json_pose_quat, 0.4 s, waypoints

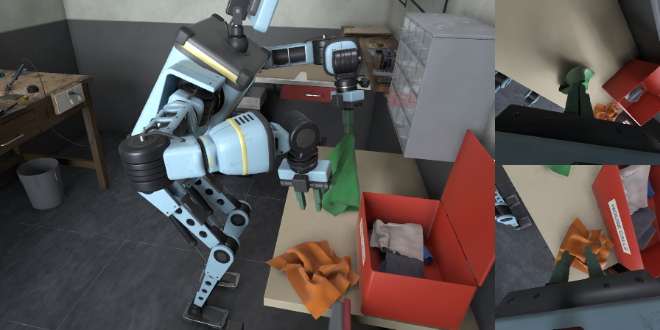R 420 -412 161, 20 15 -97, 97 -19 17, 28. L 508 -50 214, 18 -19 -96, 53 -81 26, 1. Base. Camera 430 -1146 672, -19 85 -49, 97 22 0
{"right": {"position": [0.420, -0.412, 0.161], "rotation": [0.009, 0.761, 0.636, 0.125], "gripper": 0.028}, "left": {"position": [0.508, -0.050, 0.214], "rotation": [0.119, 0.949, 0.286, 0.058], "gripper": 0.001}, "base": [0.000, 0.000, 0.000]}

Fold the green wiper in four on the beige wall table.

{"left": {"position": [0.514, -0.021, 0.248], "rotation": [0.148, 0.922, 0.351, 0.060], "gripper": 0.002}}
